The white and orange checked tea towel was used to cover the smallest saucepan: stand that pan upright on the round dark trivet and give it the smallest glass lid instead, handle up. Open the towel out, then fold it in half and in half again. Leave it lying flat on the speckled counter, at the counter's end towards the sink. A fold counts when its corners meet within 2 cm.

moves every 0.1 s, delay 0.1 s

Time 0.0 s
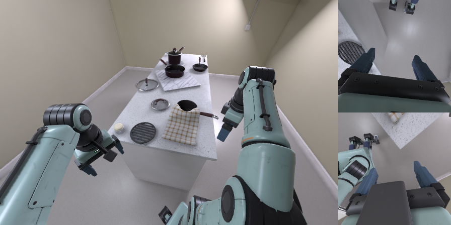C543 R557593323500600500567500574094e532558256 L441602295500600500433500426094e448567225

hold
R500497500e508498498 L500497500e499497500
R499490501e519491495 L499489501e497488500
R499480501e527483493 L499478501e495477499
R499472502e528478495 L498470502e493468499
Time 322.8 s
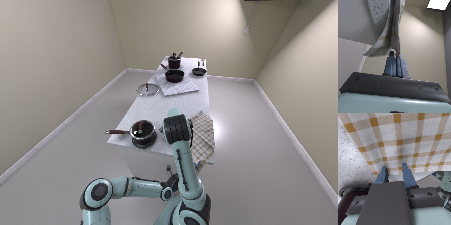C543 R498676365484598486566500425038e504575312 L538672321580511560509401507005e431623274

L498500505
hold
hold
R499502501
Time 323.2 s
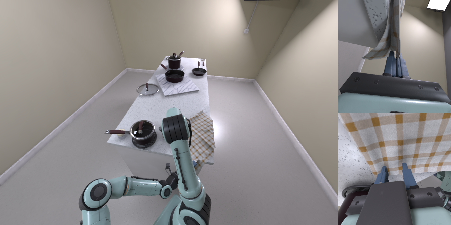C543 R498676367484598486566500425038e503576313 L537672322580511560509401507005e430623273

hold
hold
hold
R498501504 L496501502
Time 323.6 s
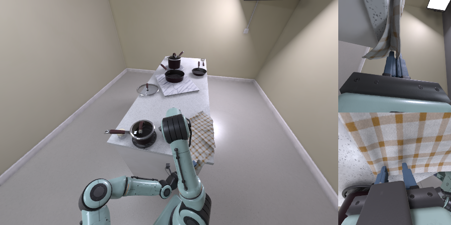C543 R498677367484598486566500425038e503576313 L537672322580511560509401507005e430623273

R497501508 L493500503
R496501512 L489500504
R495502514 L487500505
R495501514 L488500504
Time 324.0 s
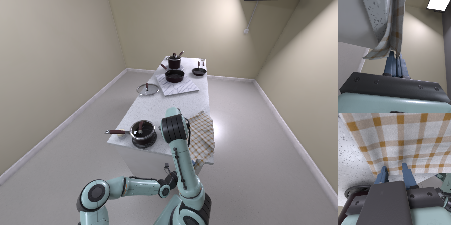C543 R497676369484598486566500425038e502577314 L535672323580511560509401507005e429623273

R496501513500500500492 L489501504
R498501507
R501501502500500500490
R502501498501500500492
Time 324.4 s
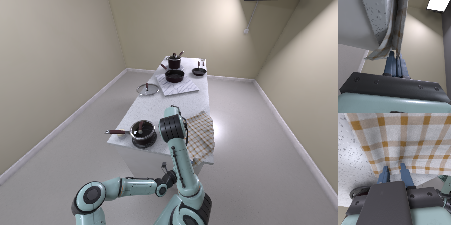C543 R496677372484598486566500425028e501580317 L531672324580511560509401507005e425624271

R504501496501500500490 L500500500
R504501495500500500492
R504501495500500500491
R504501495
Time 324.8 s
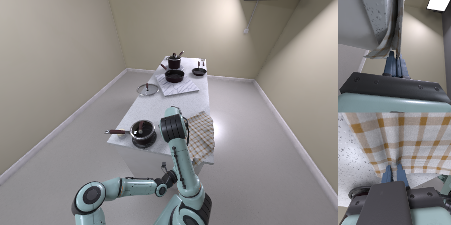C543 R497676371484598486566500425012e502579316 L531672324580511560509401507005e425623271

R504502496500500500497
R503502497
hold
R501501499
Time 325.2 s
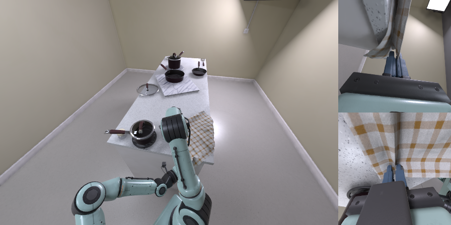C543 R498677370484598487566500425010e502578315 L531672324580511560509401507005e425623271

R501501499499500500497
hold
hold
hold
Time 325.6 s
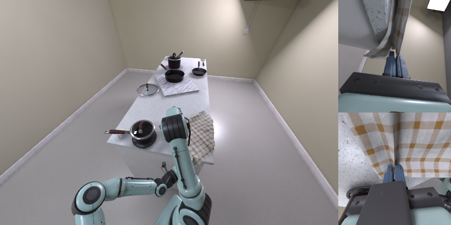C543 R498676370484598486566500425009e502578315 L531672324580511560509401507005e425623271

hold
L502500497
L504500494
L507500490
L507500489
L508500488
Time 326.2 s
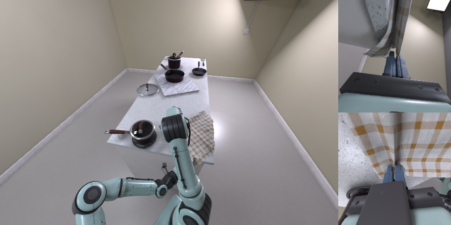C543 R498676370484598486566500425009e502578315 L533672322580511560509401507005e427623271

L507500490
R500501500500500500503 L504500494
hold
hold
